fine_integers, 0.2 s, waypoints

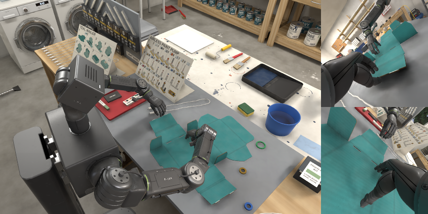R 568 38 22, 0 -2 -100, 8 100 -2, 81, tips 12 -10 103, 18 88 105, 3 90 106, -10 90 102, -24 88 86. L 517 294 48, 13 -35 -93, -32 87 -38, 18, tips 13 -24 105, 17 -55 106, 3 -55 105, -11 -55 102, -23 -57 92. Base. Camera 9 -597 1089, 36 62 -69, 86 -51 0
56762,3764,2193,-1317,-31378,293,8060,1223,-1049,10320,1773,8775,10469,334,8957,10565,-1047,9002,10242,-2386,8816,8558,51718,29378,4790,-5355,29751,-5810,1809,1272,-2397,10480,1734,-5461,10570,346,-5471,10537,-1072,-5481,10248,-2335,-5697,9197,0,0,0

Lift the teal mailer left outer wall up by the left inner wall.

56790,3690,1202,-1366,-31411,209,8060,1314,-1002,10288,1789,8962,10393,327,8870,10506,-1057,8962,10222,-2324,8767,8579,51712,28498,2990,-5274,29777,-5776,1804,1284,-2370,10485,1732,-5480,10575,349,-5451,10589,-1074,-5474,10250,-2317,-5710,9204,-21,-10,1
